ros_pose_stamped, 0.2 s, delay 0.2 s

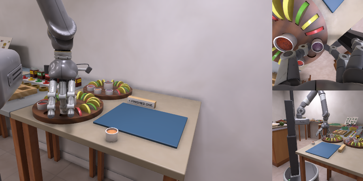R 350 -194 66, -5 1 -100, -99 13 5, 38, tips 0 -32 176, 30 111 167, 0 29 178, -30 111 167. Base. Camera -326 -196 333, 88 -38 -29, -38 -92 7
pose: {position: {x: 0.3495, y: -0.1945, z: 0.0661}, orientation: {x: 0.658, y: -0.752, z: -0.021, w: 0.017}}
gripper: {position: 0.0379}
thumb: {thumb_x: 0.0000, thumb_y: -0.0323, thumb_z: 0.1758}
index: {index_x: 0.0303, index_y: 0.1113, index_z: 0.1669}
middle: {middle_x: 0.0000, middle_y: 0.0289, middle_z: 0.1782}
ring: {ring_x: -0.0303, ring_y: 0.1112, ring_z: 0.1673}
base: {forward: 0.0000, left: 0.0000, turn_left: 0.000}

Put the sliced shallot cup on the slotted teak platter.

pose: {position: {x: 0.3488, y: -0.1934, z: 0.0638}, orientation: {x: 0.659, y: -0.752, z: -0.021, w: 0.017}}
gripper: {position: 0.0231}
thumb: {thumb_x: 0.0000, thumb_y: -0.0295, thumb_z: 0.1751}
index: {index_x: 0.0303, index_y: 0.1109, index_z: 0.1672}
middle: {middle_x: 0.0000, middle_y: 0.0244, middle_z: 0.1767}
ring: {ring_x: -0.0303, ring_y: 0.1118, ring_z: 0.1668}
